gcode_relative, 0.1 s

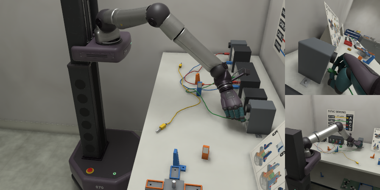R 705 -368 37, 37 -22 -90, 6 -96 26, 2, tips 17 34 106, 19 57 108, 7 45 63, -10 43 56, -22 41 51. Base. Camera 479 -1339 718, -16 85 -51, 99 17 -3

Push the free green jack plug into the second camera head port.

G91 G1 X3.0 Y0.3 Z-0.3 A0.0 B0.2 C0.2 S0.0
